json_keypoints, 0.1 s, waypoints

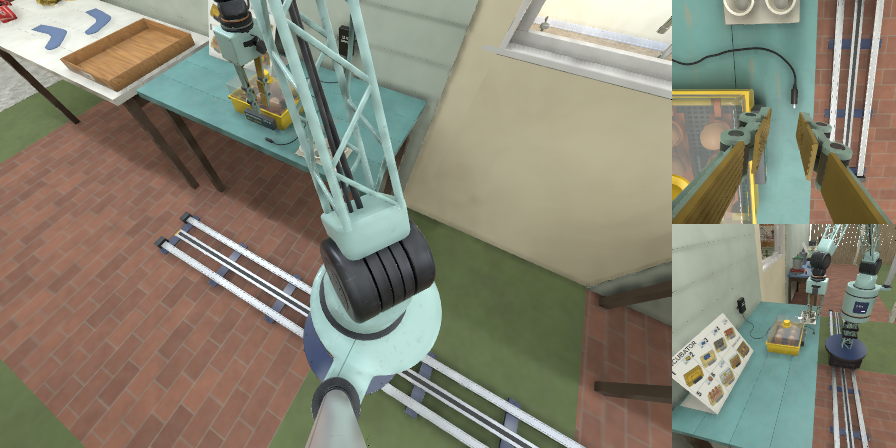R 665 -429 163, 1 -1 -100, 14 99 -1, 34. Base. Camera 12 153 736, 24 -43 -87, -87 -50 0
{"arm": {"points": [663.7, -428.1, 282.8, 660.7, -455.8, 163.0, 668.3, -402.6, 162.6]}, "base": [0.0, 0.0, 0.000]}

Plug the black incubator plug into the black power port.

{"arm": {"points": [657.0, -412.7, 216.6, 656.0, -439.8, 96.6, 658.2, -386.0, 96.6]}, "base": [-0.6, 0.0, 0.000]}
